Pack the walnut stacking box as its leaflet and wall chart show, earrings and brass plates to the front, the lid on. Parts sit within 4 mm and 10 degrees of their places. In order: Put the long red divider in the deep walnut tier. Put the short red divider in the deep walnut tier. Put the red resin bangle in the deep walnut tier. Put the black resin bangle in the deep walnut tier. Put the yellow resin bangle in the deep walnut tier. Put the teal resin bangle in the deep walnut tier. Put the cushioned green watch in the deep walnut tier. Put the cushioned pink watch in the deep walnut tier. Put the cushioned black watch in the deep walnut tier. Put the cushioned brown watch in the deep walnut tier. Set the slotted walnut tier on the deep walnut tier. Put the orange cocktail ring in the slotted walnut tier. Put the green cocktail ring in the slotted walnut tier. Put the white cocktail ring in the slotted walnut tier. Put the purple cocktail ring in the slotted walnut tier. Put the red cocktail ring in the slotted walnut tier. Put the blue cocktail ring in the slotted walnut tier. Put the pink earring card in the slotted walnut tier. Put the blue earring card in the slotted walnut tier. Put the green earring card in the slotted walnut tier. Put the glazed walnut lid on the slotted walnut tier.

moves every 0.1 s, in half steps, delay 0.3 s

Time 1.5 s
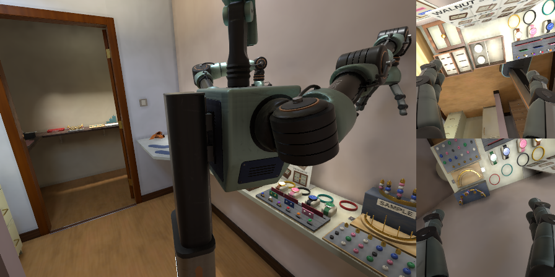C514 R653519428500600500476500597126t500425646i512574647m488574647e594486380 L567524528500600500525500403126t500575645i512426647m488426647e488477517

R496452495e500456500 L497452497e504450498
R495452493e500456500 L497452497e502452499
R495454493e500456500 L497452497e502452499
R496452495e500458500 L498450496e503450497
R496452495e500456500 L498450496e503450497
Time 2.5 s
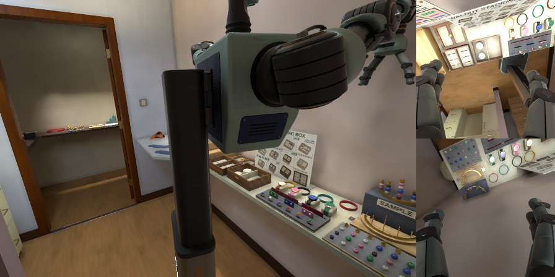C514 R653495428500600500476500597126t500425646i512574647m488574647e594461380 L567500528500600500525500403126t500575645i512426647m488426647e488452517

R495452493e500456500 L496450495e504450498
R495458493e500454500 L497456497e503456501
R495462493e495440498 L497462497e502464505
R495472493e493446499 L497472497e502472505
R496480495e497470499 L497480497e502478499
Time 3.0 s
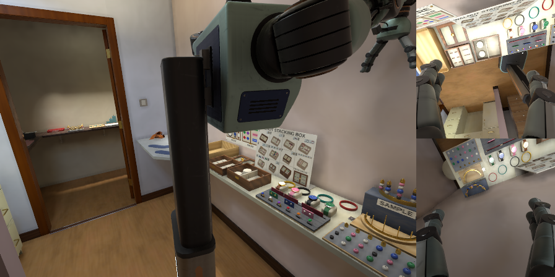C514 R653482428500600500476500597126t500425646i512574647m488574647e594448380 L567487528500600500525500403126t500575645i512426647m488426647e488440518

R496490495 L497488497
R495496493
hold
hold
hold
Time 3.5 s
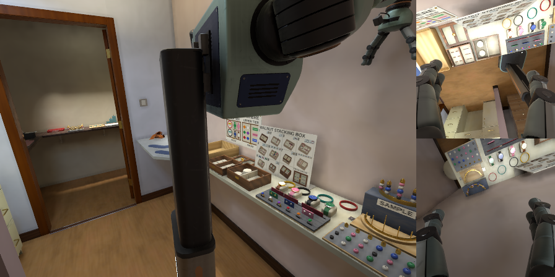C514 R653479428500600500476500597126t500425646i512574647m488574647e593441380 L567484528500600500524500403126t500575645i512426647m488426647e488437518

R501512497502502499500t500505500i500495500m500495500
R508532499502504499500t500512500i500488500m500488500
R514552498500512500500i500489500m500489500e526578508 L498498496
R516566493500520500500t500510499i500490499m500490499e533614511
R512560488500520500500t500507500i500489500m500489500
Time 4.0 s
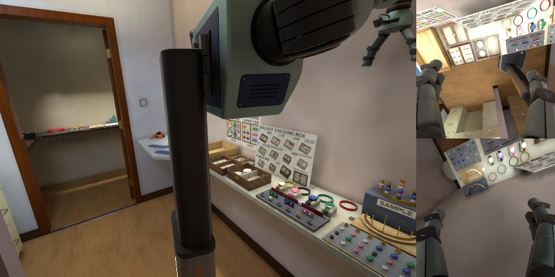C514 R654482429500600500477500597120t500431646i512568647m488568647e594443380 L567484528500600500524500403126t500575645i512426647m488426647e488437518

R503530488500512500500t500506500i500489500m500489500
Rt500506500i500488500m500488500
Rt500506500i500489500m500489500
Rt500507500i500489500m500489500
Rt500508500i500488500m500488500
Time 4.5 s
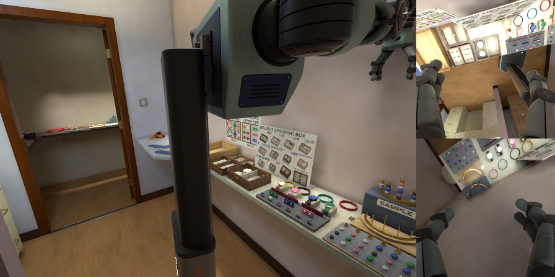C514 R658493428500600500489500599087t500445646i512549647m488549647e598462381 L567484528500600500525500403126t500575645i512426647m488426647e488437518

Rt500509500i500488500m500488500
Rt500509500i500488500m500488500
Rt500509500i500488500m500488500
Rt500509500i500488500m500488500
Rt500512500i500487500m500487500
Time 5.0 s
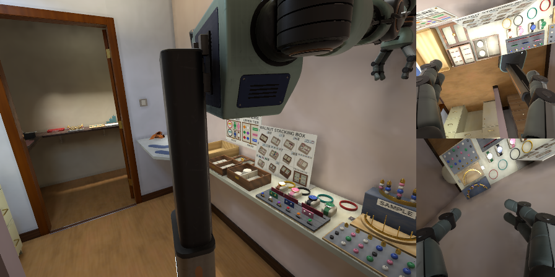C514 R658493428500600500489500599058t500457646i512532647m488532647e598461381 L567484528500600500524500403126t500575645i512426647m488426647e488437518

Rt500512500i500488500m500488500
Rt500512500i500494500m500494500
Rt500513500i500495500m500495500
Rt500513500
Rt500507498i500493498m500493498
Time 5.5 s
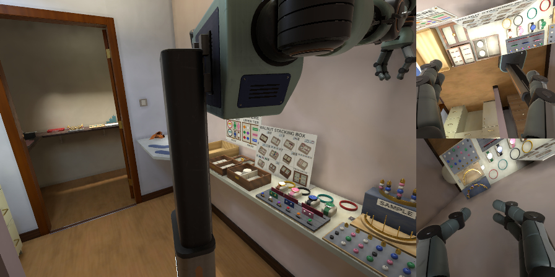C514 R658493428500600500489500599028t500472646i512517647m488517647e598461381 L567484528500600500525500403126t500575645i512426647m488426647e488437518

R496498495503500501500t500503500i500499500m500499500
R499504503513498501500t500502500i500501500m500501500
R505512511529494500500
R509520509536494502500
R509524500538496503500
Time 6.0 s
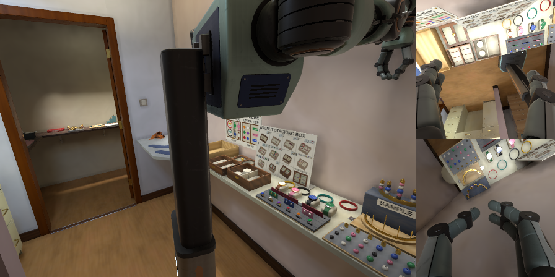C514 R658493429499600504489496599013t500483646i512513647m488513647e599464381 L567484528500600500525500403126t500575645i512426647m488426647e488437518

R508530488538500501500
R507536475537504499500
R503544463535510500500
R500554450531514501500
R496564436525520502500
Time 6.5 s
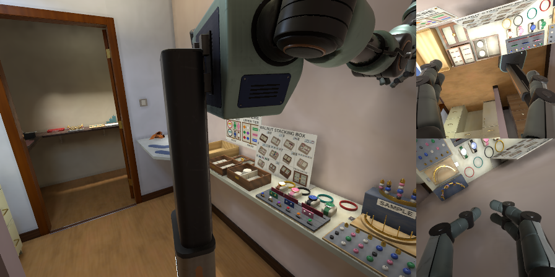C514 R661501429499593537487463592013t500484646i512515647m488515647e601488375 L567484528500600500525500403126t500575645i512426647m488426647e488437518

R490570428521526504500
R484572424515528504500
R479574424510528507500
R473574424506530508500
R469572426504532509500
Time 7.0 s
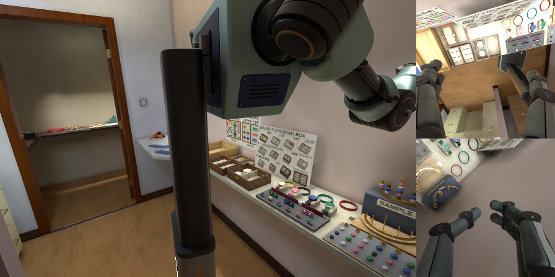C514 R659520412508582557508443581013t500484646i512515647m488515647e594517362 L567484528500600500525500403126t500575645i512426647m488426647e488437518

R468568427500532511500
R463570427499532512500
R460568424497534512500
R458566425495534513500
R455562428495534513500
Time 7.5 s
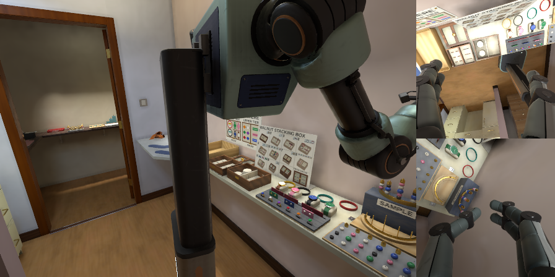C514 R651540392518582554537443574013t500484646i512515647m488515647e580536346 L567484528500600500525500403126t500575645i512426647m488426647e488437518

R453562429495534513500
R455556433493534514500
R453552433493534514500
R454550435492534512500
R452548436492534512500
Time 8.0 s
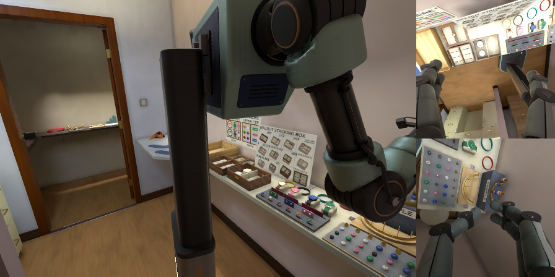C514 R640555375523587544563452561013t500484646i512515647m488515647e563546329 L567484528500600500525500403126t500575645i512426647m488426647e489437518

R451546434492534512500
R452544436492534512500
R453542438492534512500
R454538440491534510500
R454536440491534510500
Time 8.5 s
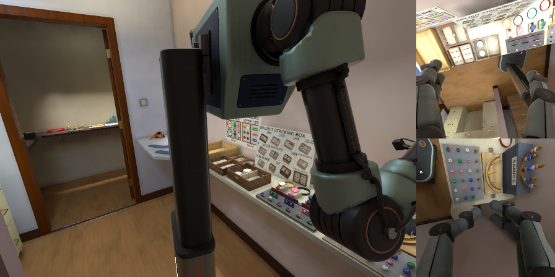C514 R628568358525592530584464540013t500484646i512515647m488515647e547548313 L567484528500600500525500403126t500575645i512426647m488426647e489436518

R454534441493534510500
R454534441493536510500
R454534440493536510500
R456532441492536508500
R457532442492536508500
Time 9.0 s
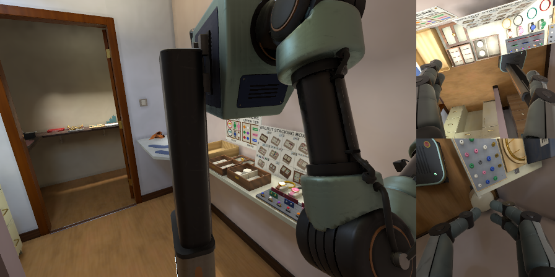C514 R616579342523596516596475512013t500484646i512515647m488515647e534543297 L567484528500600500525500403126t500575645i512426647m488426647e489436518

R458530444495536509500
R460528445495536509500
R465528446494536507500
R464528444496536506500
R468526447499536507500
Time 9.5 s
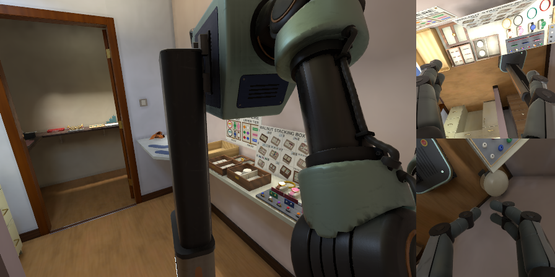C514 R605587327519598503597482481013t500484646i512515647m488515647e527533282 L567484528500600500525500403126t500575645i512426647m488426647e489436518

R471524449500536509500
R475524450500538509500
R478522451501538508500
R484516459501532508500
R490512467501526506500
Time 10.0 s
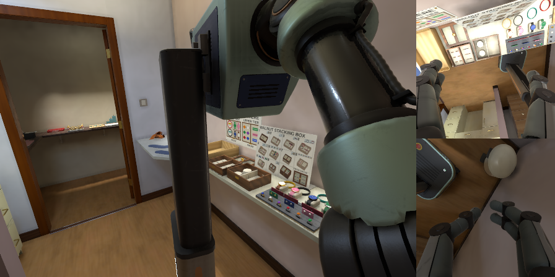C514 R596595311510599496584489446013t500484646i512515647m488515647e527521270 L567484528500600500525500403126t500575645i512426647m488426647e489436518

R494506481502516504500
hold
hold
hold
hold
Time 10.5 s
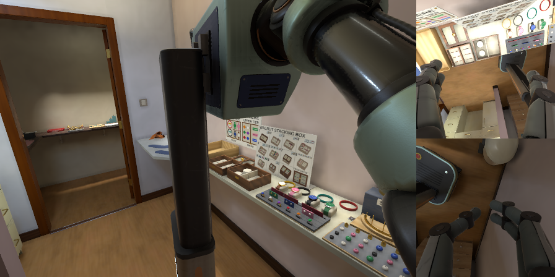C514 R594598305505600495574493433013t500484646i512515647m488515647e530513264 L567484527500600500525500403126t500575645i512426647m488426647e489436518

hold
hold
R497498499
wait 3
B500500501
B500501506
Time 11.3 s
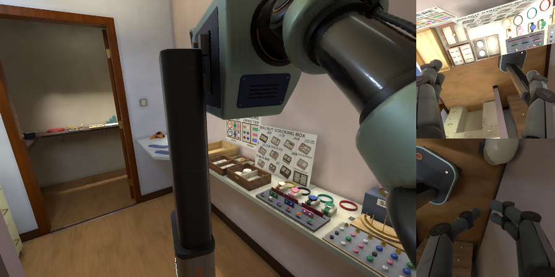C514 R594598305505600495574493434013t500484646i512515647m488515647e530513264 L567484528500600500525500403126t500575645i512426647m488426647e489436518

B500503515
B499504523
R496498502 B499505531
B499506538
B499508546
B499509552
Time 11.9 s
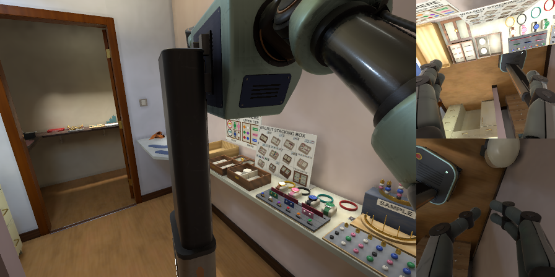C514 R599598314506600496579493440013t500484646i512515647m488515647e537513267 L555484534500600500532500405126t500575645i512426647m488426647e480436518

B498510559
B498511564
B498512569
B498513574
B497513577
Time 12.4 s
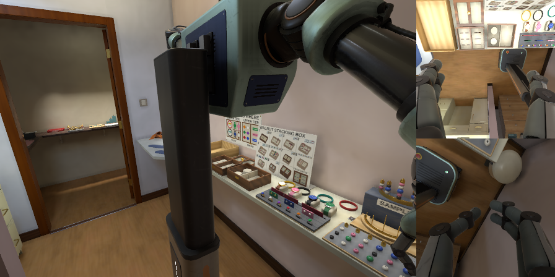C514 R609598338506600497589493455013t500484646i512515647m488515647e558513281 L525484545500600500549500413126t500575645i512426647m488426647e451436515

B497513579
B497514581
B497514584
B497514583
B498514585
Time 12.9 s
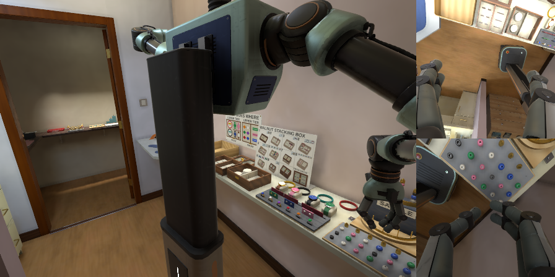C514 R615598381507600499599493486013t500484646i512515647m488515647e582513308 L469484550500600500574500433126t500575645i512426647m488426647e412436501

B498514582
B497514582
B497514578
B498513574
B498512571
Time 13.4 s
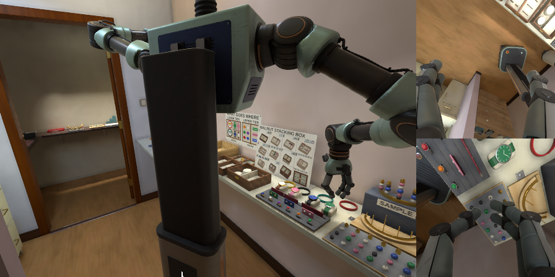C514 R607598421507600501598493517013t500484646i512515647m488515647e599513342 L417484539500600500591500459126t500575645i512426647m488426647e378436474

B498511564
B498510558
B498509554
B499507546
B499506539
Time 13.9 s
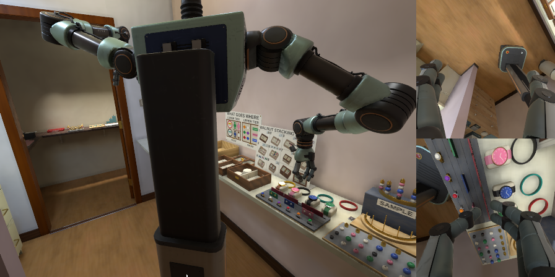C514 R593598449507600503592493539013t500484646i512515647m488515647e603513373 L381484520500600500598500481126t500575645i512426647m488426647e356436445

B499505532
B499504524
B500503515
B500502507
hold
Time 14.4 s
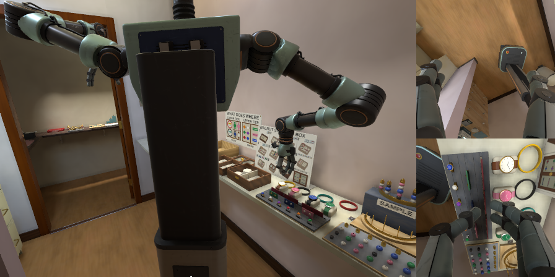C514 R582598464506600504585493551013t500484646i512515647m488515647e603513390 L362484504500600500600500495126t500575645i512426647m488426647e348436427

hold
hold
hold
hold
hold
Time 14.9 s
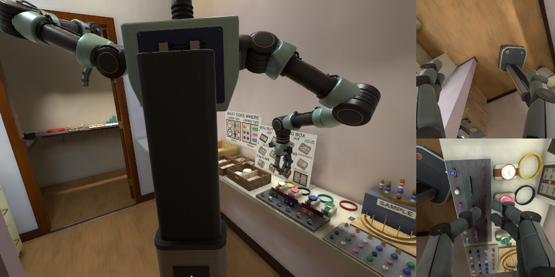C514 R582598465506600504585493552013t500484646i512515647m488515647e603513392 L361484503500600500600500495126t500575645i512426647m488426647e348436426

R502516499
R504534499
R506556498
R507566499
R504566499
R503560497502502499500
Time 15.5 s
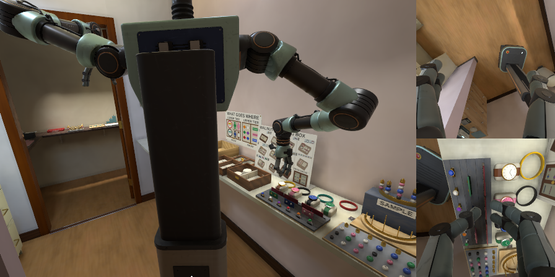C514 R582603465506600504585493552013t500484646i512515647m488515647e596521389 L361484503500600500600500495126t500575645i512426647m488426647e348436426

R503546497
R502532499
R500516500
hold
hold
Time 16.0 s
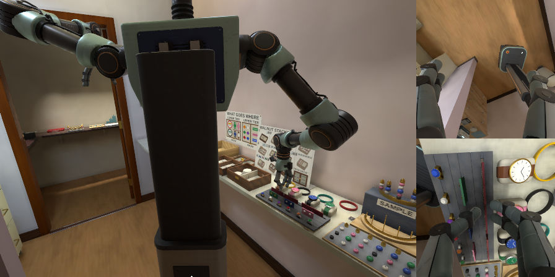C514 R583619465506600504586493551013t500484646i512515647m488515647e583532389 L361484503500600500600500495126t500575645i512426647m488426647e348436426

hold
E494500
E476500
E448500
E416500
E387500
E364500
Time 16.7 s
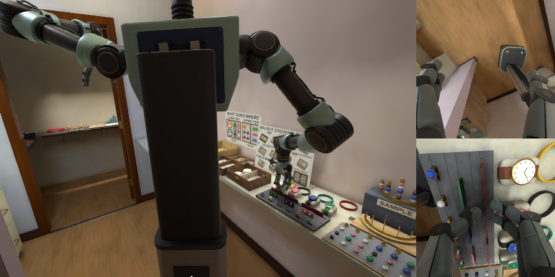C514 R583620465506600504586492551013t500484646i512515647m488515647e583532389 L361484503500600500600500495126t500575645i512426647m488426647e348436426

E347500
E340500
E342500
E354500
E373500
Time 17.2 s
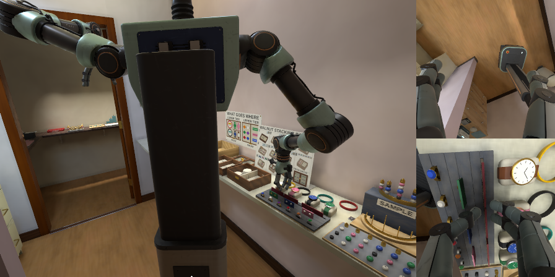C514 R583620465506600504586492551013t500484646i512515647m488515647e583532389 L361484503500600500600500495126t500575645i512426647m488426647e348436426

E400500
E432500
hold
hold
hold
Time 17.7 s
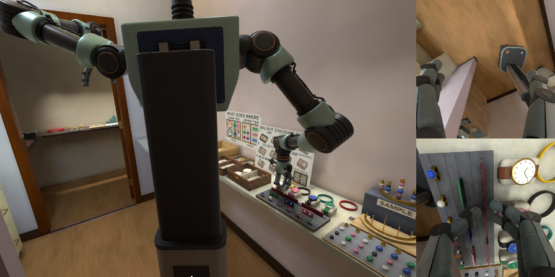C514 R583620465506600504586492551013t500484646i512515647m488515647e583532389 L361484503500600500600500495126t500575645i512426647m488426647e348436426

hold
hold
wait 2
R503512498
R505524496498500501500
R503528498
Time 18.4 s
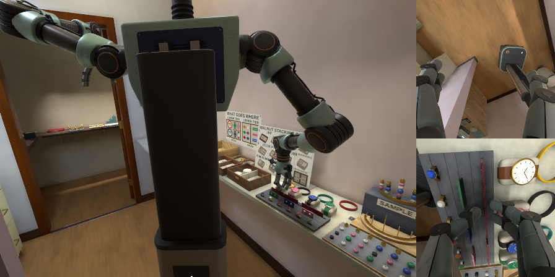C514 R583620465506600504586492551013t500484646i512515647m488515647e583532389 L361484503500600500600500495126t500575645i512426647m488426647e348436426

R502526499
R502520499
R500512497
R500506497
hold
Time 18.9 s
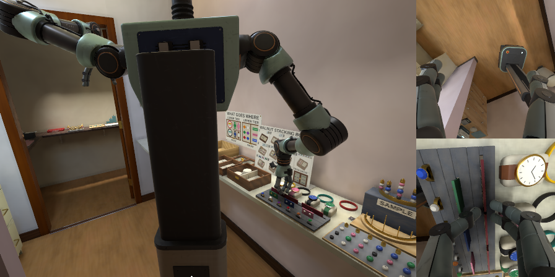C514 R584626465506600503586494551013t500484646i512515647m488515647e579536391 L361484503500600500600500495126t500575645i512426647m488426647e348436426

hold
Rt500504500i500495500m500495500
Rt500505500
Rt500505500i500494500m500494500
Rt500505500i500494500m500494500
Rt500505500i500494500m500494500
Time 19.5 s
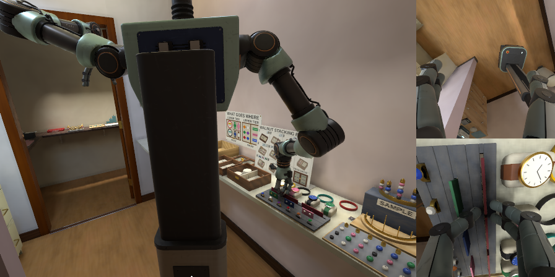C514 R584628465506600503586493551010t500486646i512513647m488513647e578536391 L361484503500600500600500495126t500575645i512426647m488426647e348436426

Rt500501499i500499499m500499499
Rt500510495i500492496m500492496
Rt500520489i500485492m500485492
R500498500t500525485i500481490m500481490
R500486500i500481490m500481490
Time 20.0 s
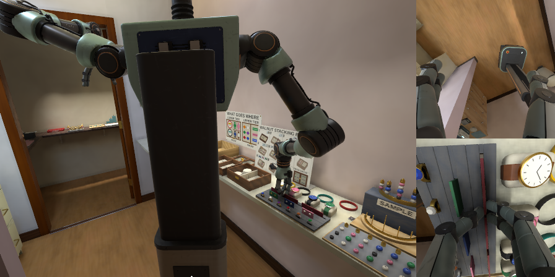C514 R584627465506600503586493551001t500490646i512508647m488508647e578536391 L361484503500600500600500495126t500575645i512426647m488426647e348436426

R498470501500502500500i500480490m500480490
R494454509500512500500
R487444525500524500500
R472446549500544500500
R459452569500562500500
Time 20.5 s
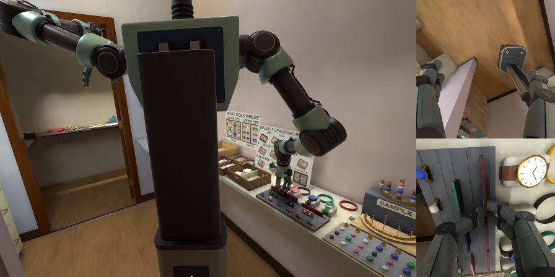C514 R583623465506600503586493550000t500492644i512507646m488507646e581534390 L361484503500600500600500495126t500575645i512426647m488426647e348436426

R454464578500570500500
R453474581500572500500
R453482581500574500500
R453486581500574500500
R457492575500570500500
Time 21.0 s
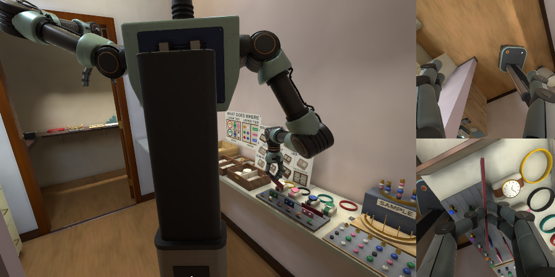C514 R574612481507600500600493503000t500492644i512507646m488507646e570544405 L361484503500600500600500495126t500575645i512426647m488426647e348436426

R459498571502566499500
R464502562500558497500
R471506552500548500500
R479510536500534500500
R487512520500522500500
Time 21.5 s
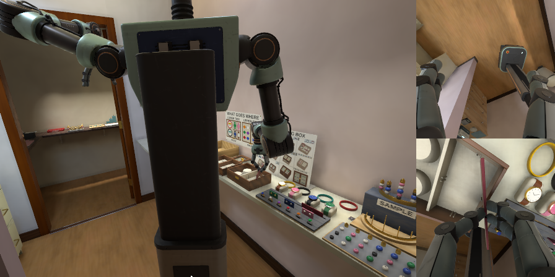C514 R562610502506600496581493442000t500492644i512507646m488507646e553549427 L361484503500600500600500495126t500575645i512426647m488426647e347436426

R496506508
R501500502503502500500
hold
hold
R500500497500500500500
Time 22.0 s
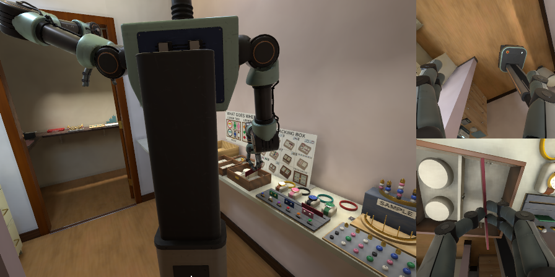C514 R558612510505600494566492425000t500492644i512507646m488507646e550549433 L361484503500600500600500495126t500575645i512426647m488426647e347437426

hold
R502502499499500498500
R503504498496500498500
R503508498496500498500
R503510498
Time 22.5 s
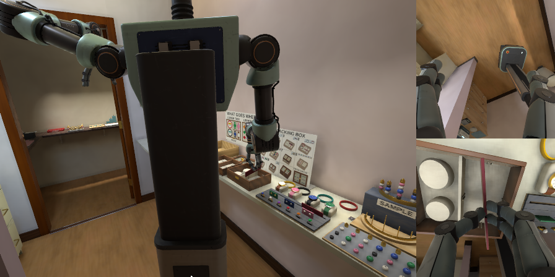C514 R558612509505600495566492425000t500492644i512507646m488507646e549549433 L361484503500600500600500495126t500575645i512426647m488426647e347436426

R503510498
R502510496
R500510497
R502510499500506500500
R502510499500514500500
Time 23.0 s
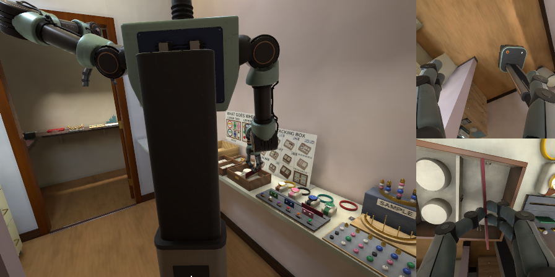C514 R558615509506599492566490425000t500492644i512507646m488507646e549549434 L361484503500600500600500495126t500575645i512426647m488426647e347436426

R503510498500518500500
R503510498500518500500
R503510498500518500500
R503510498500518500500
R503510498500514500500
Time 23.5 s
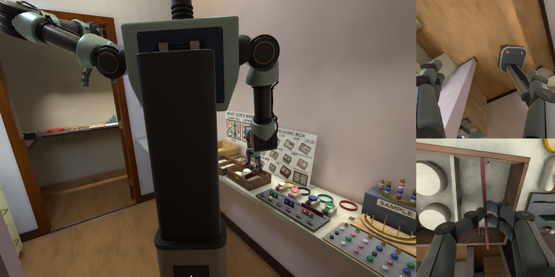C514 R558618509506599491558490419000t500492644i512507646m488507646e549548436 L361484503500600500600500495126t500575645i512426647m488426647e347436426

R500510497
R500510497
R502510499
R502510499
R500510497
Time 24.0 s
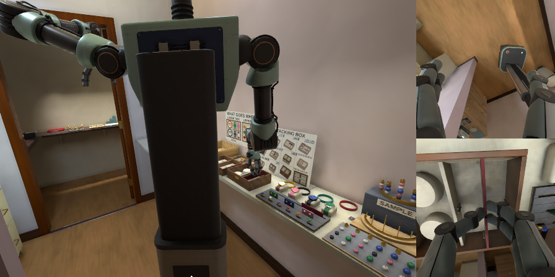C514 R558621509505599491548489413000t500492644i512507646m488507646e549548436 L361484503500600500600500495126t500575645i512426647m488426647e347437426

R500510497
R502510499
R502510499
R502510499
R502510499
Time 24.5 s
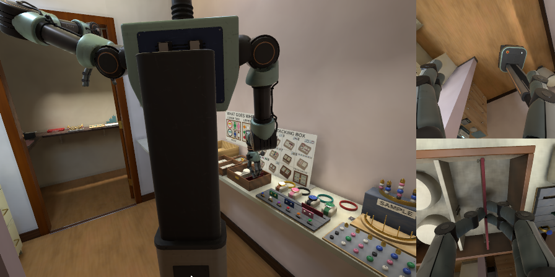C514 R558624509505599490548489413000t500492644i512507646m488507646e549548437 L361484503500600500600500495126t500575645i512426647m488426647e347437426

R502508499
hold
hold
hold
Rt500522487i500480489m500480489
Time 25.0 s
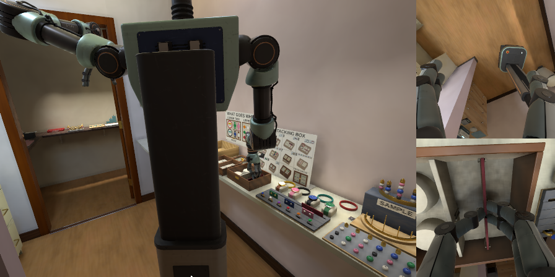C514 R558627509505599490548489413000t500492644i512507646m488507646e548548438 L361484503500600500600500495126t500575645i512426647m488426647e347437426

hold
R503500498
hold
R503498498
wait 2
Rt500515493i500487494m500487494
Rt500504499i500497499m500497499
Rt500499500i500501500m500501500
Rt500498500i500502500m500502500
Rt500497499i500503499m500503499
Rt500496500i500505500m500505500
Rt500495500i500505500
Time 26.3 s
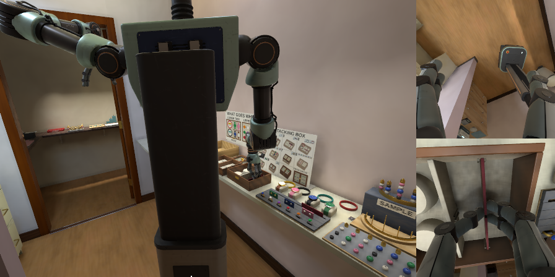C514 R558627509505599491548489413002t500490645i512509647m488509647e549548438 L361484503500600500600500495126t500575645i512426647m488426647e347436426

Rt500497500
R502494499t500498500m500502500
R502482499
R504466495500498500500
R508450487500494500500
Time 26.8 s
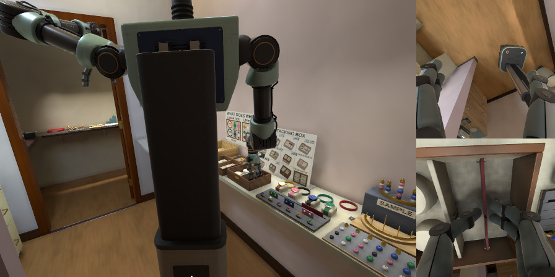C514 R559627509505599491548489413012t500485645i512514646m488514647e549548438 L361484503500600500600500495126t500575645i512426647m488426647e347436426

R517444470501482502500
R534460439501462502500
R550480414500446500500
R557490399500438500500
R560496397500436503500
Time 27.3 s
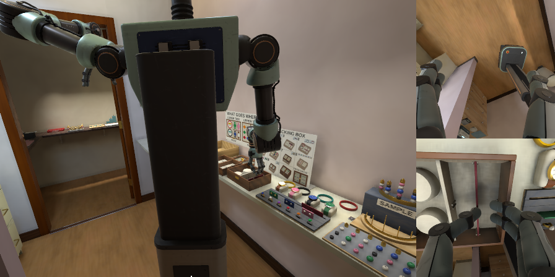C514 R562616503506600492561490421013t500484645i512514646m488514646e553549428 L361484504500600500600500495126t500575645i512426647m488426647e347437426

R561500399500436503500
R561500401501436502500
R556502402500436500500
R557504399498436501500
R557506399500436503500
